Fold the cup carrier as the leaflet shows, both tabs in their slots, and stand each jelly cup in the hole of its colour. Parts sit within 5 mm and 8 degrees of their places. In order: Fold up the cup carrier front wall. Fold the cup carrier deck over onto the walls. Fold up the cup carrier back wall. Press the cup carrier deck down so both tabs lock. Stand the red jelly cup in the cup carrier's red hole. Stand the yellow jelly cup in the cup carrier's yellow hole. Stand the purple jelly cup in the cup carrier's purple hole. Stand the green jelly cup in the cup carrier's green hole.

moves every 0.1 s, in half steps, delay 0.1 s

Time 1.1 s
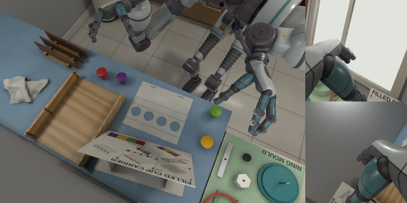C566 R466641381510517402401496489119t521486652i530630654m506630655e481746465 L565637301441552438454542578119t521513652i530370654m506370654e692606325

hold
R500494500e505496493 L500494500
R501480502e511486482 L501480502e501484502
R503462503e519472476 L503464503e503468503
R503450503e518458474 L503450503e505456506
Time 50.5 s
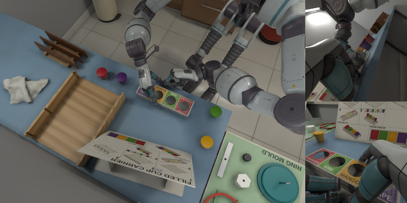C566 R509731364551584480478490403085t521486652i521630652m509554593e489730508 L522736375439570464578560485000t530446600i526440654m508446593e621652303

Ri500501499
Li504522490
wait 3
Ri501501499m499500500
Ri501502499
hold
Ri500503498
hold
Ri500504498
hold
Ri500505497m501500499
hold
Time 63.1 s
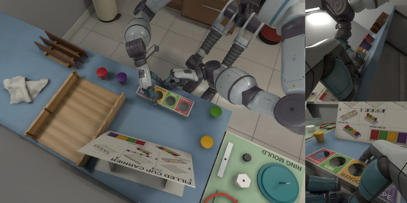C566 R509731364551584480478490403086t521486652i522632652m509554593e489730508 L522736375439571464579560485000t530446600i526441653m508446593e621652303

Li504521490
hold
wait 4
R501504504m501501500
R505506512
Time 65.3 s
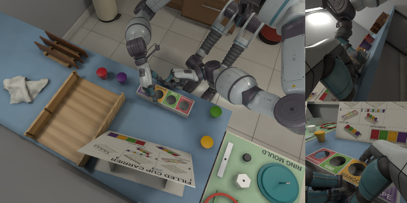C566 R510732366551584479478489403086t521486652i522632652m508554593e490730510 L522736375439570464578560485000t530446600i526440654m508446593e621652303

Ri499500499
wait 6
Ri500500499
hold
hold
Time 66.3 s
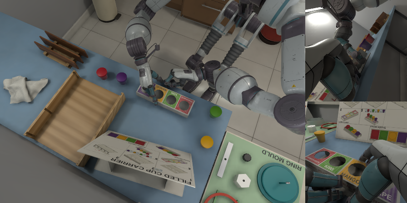C566 R510731366551584479478489403086t521486652i522632652m508554593e490730510 L522736375439570464578560485000t530446600i526440654m508446593e621652303

hold
Ri499501499
hold
hold
hold
Li504522490
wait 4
Li504521490
hold
hold
hold
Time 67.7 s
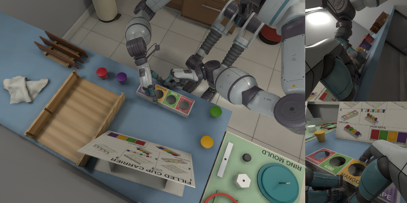C566 R510731366551584479478489403086t521486652i522632652m508554593e490730510 L522736375439570464578560485000t530446600i526440654m508446593e621652303

hold
Ri499502498
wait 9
Ri500502498
hold
hold
hold
Rm501501500
hold
hold
hold
hold
hold
hold
hold
hold
R500506500
R500508500
R500510500
R500510500
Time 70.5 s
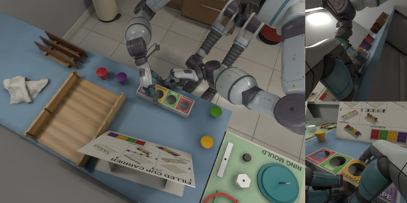C566 R510732366551584479478489403087t521486652i522632652m509555593e490730510 L522736375439570464578560485000t530446600i526440654m508446593e621652303

R501510502
hold
R500510500i499501499
R499512498
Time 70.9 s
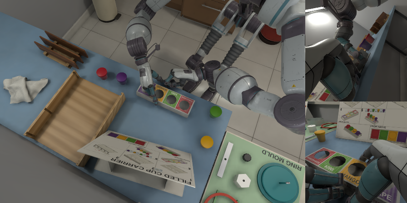C566 R510732366550584479478489403087t521486652i522633651m509555593e490730511 L522736375439570464578560485000t530446600i526440654m508446593e621652303

R499516496i498500499
R499518496m499499500
hold
Rm499500502
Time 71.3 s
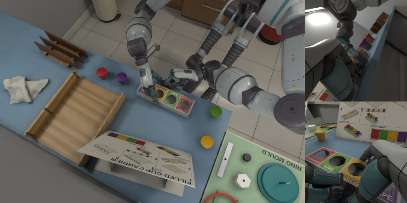C566 R510733366550584479478488403087t521486652i521632651m509554591e490730511 L522736375439570464578560485000t530446600i526440654m508446593e621652303

Rm500500503 Li504522489
Ri500500499
hold
R499516498m500500503 Li505524489
Rm500501504 Li504523489
hold
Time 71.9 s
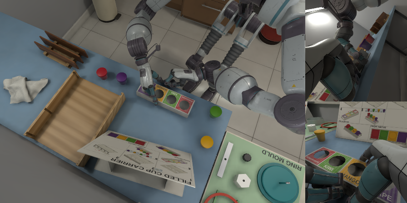C566 R510733366549584479478488403086t521486652i521632652m509554592e490730510 L522736375439570464578560485000t530446600i526440654m508446593e621652303

hold
Rm500501504
hold
Rm500501505
hold
hold
hold
Ri500500499
hold
Rm499502505
Ri500500499
Ri500499499
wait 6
Li505523489
Rm500502506
hold
Ri499499500
hold
hold
Rm499503505
Ri500498500
hold
hold
hold
Rm500501505
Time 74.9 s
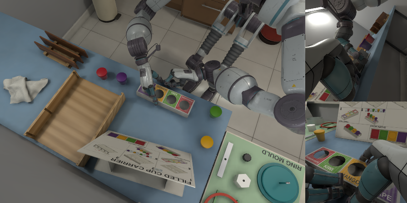C566 R510732366549584479478489403086t521486652i522632652m508555593e490730510 L522736375439570464578560485000t530446600i526440654m508446593e621652303

hold
Rm501501505
hold
Ri499499500
hold
Rm499500504
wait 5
Rm500500503
hold
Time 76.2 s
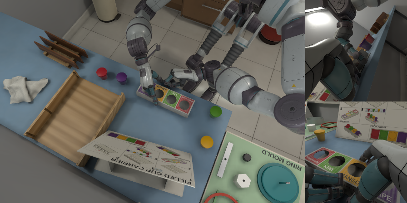C566 R510732366549584479478489403086t521486652i521631652m508554593e490730510 L522736375439570464578560485000t530446600i526440654m508446593e621652303

Ri500500499
hold
hold
Ri500501499
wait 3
Ri500501499
hold
Rm499501503
Ri500502498
hold
Rm500501503
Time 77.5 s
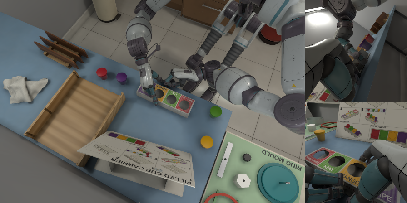C566 R510733366549584479479489403086t521486652i521632652m509555593e490730510 L522736375439570464578560485000t530446600i526440654m508446593e621652303

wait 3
Ri499502498
Rm501501503
hold
Ri500503498
Ri500503498
hold
Rm499500503
hold
hold
Ri500503498
Ri500503498
hold
hold
Li504523489
hold
Rm500499504
Li504523489
hold
hold
Rm500500503
Ri500503498
Ri500503498
Ri500503498m499501502
Ri500503498
Ri500503498
hold
Rm500500503 Li505523489
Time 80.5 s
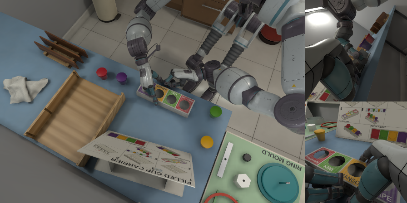C566 R510733366549584479478489403086t521486652i522632652m508554592e490730510 L522736375439570464578560485000t530446600i526440654m508446593e621652303

R499512498
R497506497m501500503
R499502496i499503498
R498502494
R499502496 Li505523489
Rm500501501
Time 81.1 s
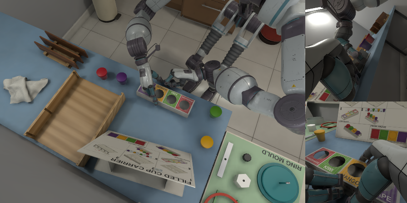C566 R510732366550584480478490403086t521486652i521632652m509554594e490730510 L522736375439570464578560485000t530446600i526440654m508446593e621652303

Ri500504498m500501500
hold
Ri501504498
Rm499500499
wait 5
Rm501500499
hold
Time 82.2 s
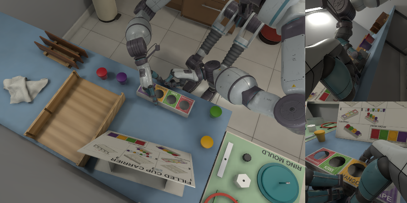C566 R510732366551584480478490403087t521486652i521632652m508555593e490730510 L522736375439570464578560485000t530446600i526440654m508446593e621652303

hold
hold
Ri501503498
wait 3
Ri500503498
Ri500503498
Ri500503498
Ri500503498
Ri500503498
Ri500503498
Ri500503498
Ri501502498
hold
R497500497
R496498495
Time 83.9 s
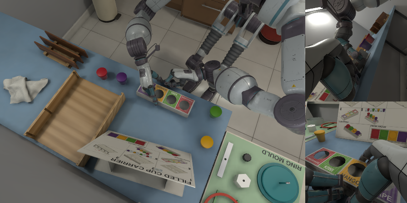C566 R510732366551584480478490403086t521486652i522632652m509555592e490730510 L522736375439570464578560485000t530446600i526440654m508446593e621652303

hold
Ri500503498m500500501
hold
Ri500504498m499500501
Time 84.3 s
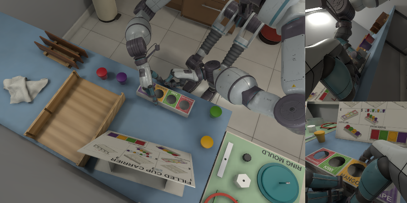C566 R510731365551584480478490403086t521486652i522631652m509555593e489730509 L522736375439570464578560485000t530446600i526440654m508446593e621652303

hold
hold
Ri500504498
hold
hold
hold
Rm501499500
Ri500504497
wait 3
Rm500501500
hold
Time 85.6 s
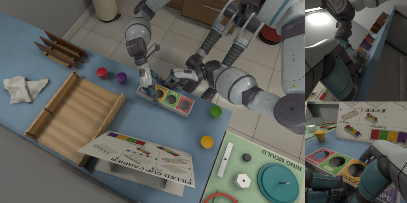C566 R510731366551584480478490403086t521486652i522632652m509554593e489730509 L522736375439570464578560485000t530446600i526440654m508446593e621652303

Ri500505497
Ri500504497
hold
Rm499500500
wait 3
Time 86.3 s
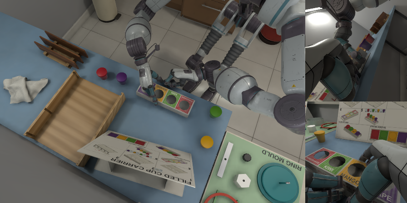C566 R510731366551584480478490403087t521486652i522632652m509554593e489730509 L522736375439570464578560485000t530446600i526440654m508446593e621652303

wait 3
Rm501500501
hold
R497504497
R496506495i500503498
hold
R497508497
R499508498
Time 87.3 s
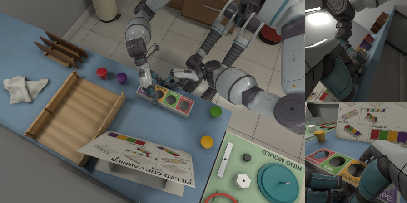C566 R509732365551584480478490403086t521486652i522632652m509554593e489730509 L522736375439570464578560485000t530446600i526440654m508446593e621652303

R499510498
R497512497m499500499
R497516497
R497518497
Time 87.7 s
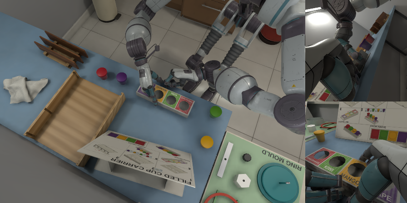C566 R509732365550584479478489403087t521486652i522632652m508554592e490730509 L522736375439570464578560485000t530446600i526440654m508446593e621652303

R497522497m500499501
hold
Ri499503498
Rm500500503
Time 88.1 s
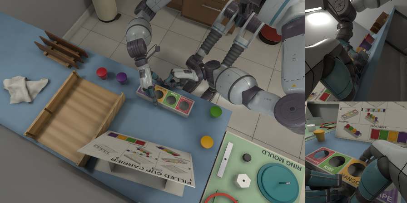C566 R509733365549584479479488403086t521486652i522632652m508554591e490730509 L522736375439570464578560485000t530446600i526440654m508446593e621652303

Ri499503498
hold
Rm500500504
Ri500502498
hold
Rm501500504
hold
Rm500501505
hold
hold
hold
hold
Ri499502498
hold
hold
hold
hold
Rm499502505
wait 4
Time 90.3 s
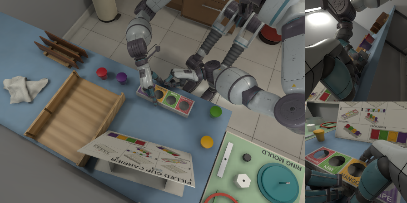C566 R509733365549585479478488403086t521486652i521632652m509554592e490730509 L522736375439570464578560485000t530446600i526440654m508446593e621652303

hold
Rm500502506
hold
hold
Ri499501499
Ri499501499
hold
hold
hold
hold
hold
Li505524488
hold
hold
hold
hold
hold
Ri499500499
Li504523489
hold
hold
Rm499502506
Ri500500499
hold
hold
Ri499500499m500502507
Li504524488
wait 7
Rm500503506
hold
Li505523489
hold
Li505523489
hold
hold
hold
hold
hold
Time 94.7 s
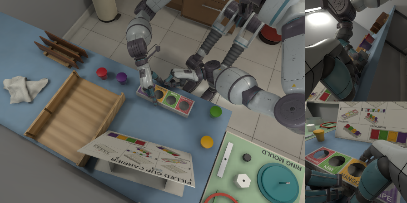C566 R509733365549585479478488403086t521486652i522632652m509554593e490730509 L522736375439570464578560485000t530446600i526440654m508446593e621652303

hold
R496510493 L495520494e489498502
R492498488 L492508494e486488502
R492486488 L488498495
R495472491 L490486498
R499456496i500503499m500499499 L498464504
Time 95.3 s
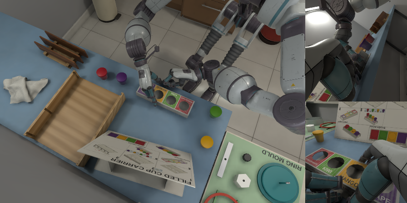C566 R508731364550584480478490403085t521486652i521628653m508556598e488730507 L520735374440572464580559486000t530447600i527448651m508446593e619649303

R502448499t500507502i500498501m500498496 L503442510502498499500
R500458503502508499500t500511501i500494501m500498495 L508448506507494499500i499497501
R495470504504520499500t500513501i500491501 L511466498514488498500i499493503
R485480507506530500500t500511500i500491500 L516478489521482497500i498491504
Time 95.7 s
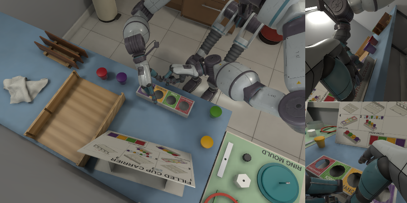C566 R508722363550584479477490403076t521493653i521623655m508555595e486728505 L521726375442573464580558488000t530447601i528451649m508446593e621644303

R476478512506536500500t500510500i500495498 L518474484527478498500i499493503
R461478523507538502500t500510500i500497498 L518474484527478498500e530490495
R454480526507538502500t500506500i500496499 L512482490517486498500i500499500e519488497
R466488519504524502500t500505500i500495500 L505492496507494499500e507494499
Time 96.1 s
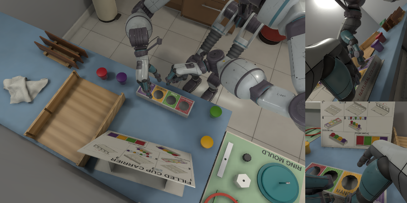C566 R502717366543585471452494413054t521508653i521612655m508554593e487728508 L525721373448580470581557511000t530446600i526440654m508446593e628642301

R485498507t500504500i500495500
Ri500495500 Li500499500
Rt500502500 L499502498
Rt501511500i501489500m500500497
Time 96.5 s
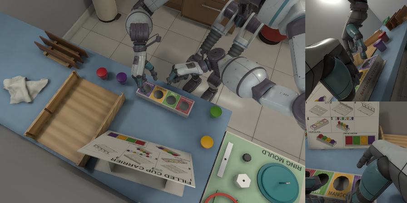C566 R499716368541586468446495416047t521512653i521605655m508554593e486728509 L525720372449581471581557513000t530446600i526441653m508446593e628642301

Rt501500500i500499500m500500499
Rt500497500i500501500m500500501
R503500503
R505500503
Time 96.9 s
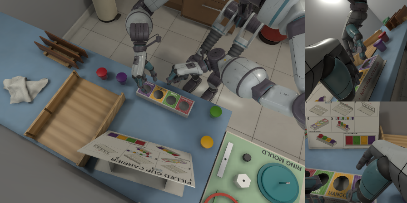C566 R499716368541586468446495416043t522515653i521602655m508554592e486728509 L525720373449581471581557513000t530446600i526441654m508446593e628642301

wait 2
R500500500
hold
R500500500500502500500
R497498503500508500500 L495496488504494499500
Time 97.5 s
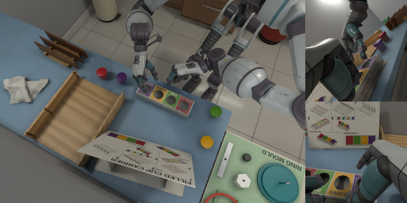C566 R499716368541586468446495416045t522513653i521603655m508554593e487728509 L525721372449581471581557513000t530446600i526441654m508446593e628642301

R495494504503516500500 L489488472510488499500
R481490511506526500500 L484478453517478501500
R463490518507536502500 L480474440521472503500
R437492531507540502500 L485474431523470502500
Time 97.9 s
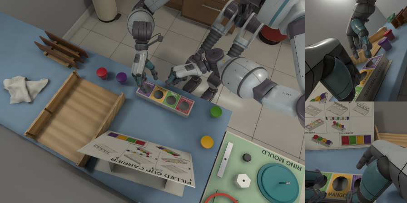C566 R496715370536586465435497424045t522513653i521603655m508554593e488729509 L523718366451583472579555526000t530446600i526441653m508446593e632640301

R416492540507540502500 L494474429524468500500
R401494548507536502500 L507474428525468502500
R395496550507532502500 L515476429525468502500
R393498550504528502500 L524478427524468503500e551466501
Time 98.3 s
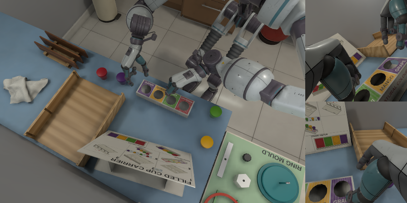C566 R479713377526588460417499444045t522513653i521603655m508554593e486726514 L522713352456587477570549552000t530446600i526441653m508446593e642637300

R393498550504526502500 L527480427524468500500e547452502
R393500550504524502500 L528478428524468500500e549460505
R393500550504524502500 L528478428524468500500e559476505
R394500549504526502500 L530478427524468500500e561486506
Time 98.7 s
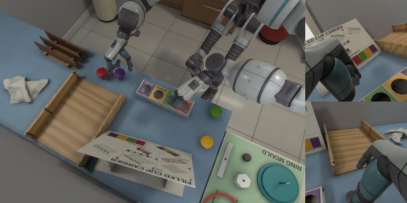C566 R457713387518589459409500459045t522513653i521603655m508554593e484722522 L528709338459590484556539574000t530446600i526441653m508446593e654630301

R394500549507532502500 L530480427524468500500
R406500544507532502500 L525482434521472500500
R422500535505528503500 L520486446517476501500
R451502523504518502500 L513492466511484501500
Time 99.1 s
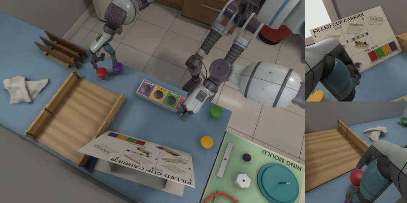C566 R437713397510591459402501478045t522513653i521603655m508554593e482719524 L534705324461592490539526589000t530446600i526441653m508446593e664628303

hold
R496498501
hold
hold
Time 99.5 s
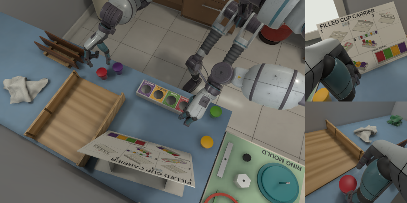C566 R432713399507591460401500484045t522513653i521603655m508554593e482719524 L535704321462592491534523591000t530446600i526441653m508446593e665628303

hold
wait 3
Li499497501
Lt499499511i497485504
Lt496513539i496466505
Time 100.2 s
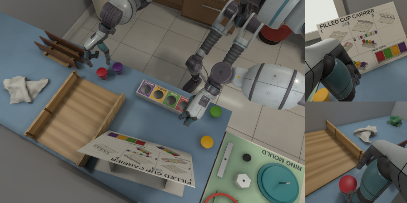C566 R432713399507591460401500484045t522513653i521603655m508554593e482719524 L535704321462592491534523591000t530445603i525435655m508446593e665628303

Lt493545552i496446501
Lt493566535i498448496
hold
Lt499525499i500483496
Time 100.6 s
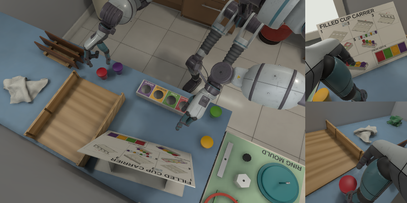C566 R432713399507591460401500484045t522513653i521603655m508554593e482719524 L535704321462592491534523591064t522498654i521382656m508446593e665628303

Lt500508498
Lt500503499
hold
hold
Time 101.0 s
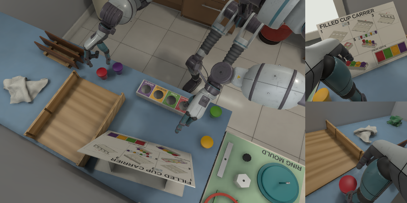C566 R432713399507591460401500484045t522513653i521603655m508554593e482719524 L535704321462592491534523591085t521514652i521371653m508446593e665628303

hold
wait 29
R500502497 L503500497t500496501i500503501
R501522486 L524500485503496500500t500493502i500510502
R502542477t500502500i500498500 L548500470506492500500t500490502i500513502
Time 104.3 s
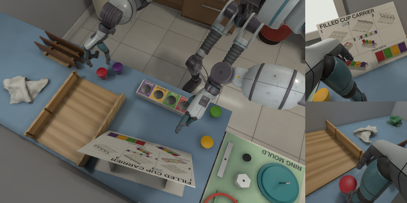C566 R432713398507591460401500484045t522513653i521603655m508554593e482719523 L535704321462592491534523591082t522512652i521373653m508446593e667628303

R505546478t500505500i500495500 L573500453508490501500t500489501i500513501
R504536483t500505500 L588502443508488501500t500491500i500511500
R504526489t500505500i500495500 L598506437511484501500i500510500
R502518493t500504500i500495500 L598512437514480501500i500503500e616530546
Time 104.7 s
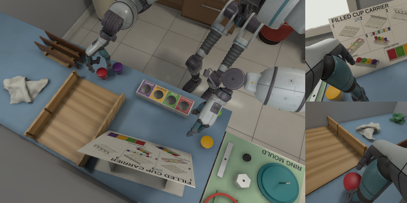C566 R432721394507591460401500484039t522517653i522598655m508554593e485723521 L550705311462592493527518595060t522498656i522390655m508446593e688631310

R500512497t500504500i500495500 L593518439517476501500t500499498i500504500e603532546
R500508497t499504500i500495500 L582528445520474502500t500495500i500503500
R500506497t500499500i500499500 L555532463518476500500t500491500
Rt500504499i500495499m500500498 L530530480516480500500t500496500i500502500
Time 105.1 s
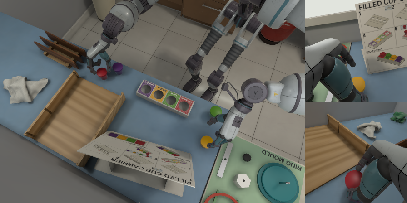C566 R433723394507591460401500484034t521520653i522594655m508554593e485723521 L566708301461592498513507599055t522496653i522395655m508446593e703635316

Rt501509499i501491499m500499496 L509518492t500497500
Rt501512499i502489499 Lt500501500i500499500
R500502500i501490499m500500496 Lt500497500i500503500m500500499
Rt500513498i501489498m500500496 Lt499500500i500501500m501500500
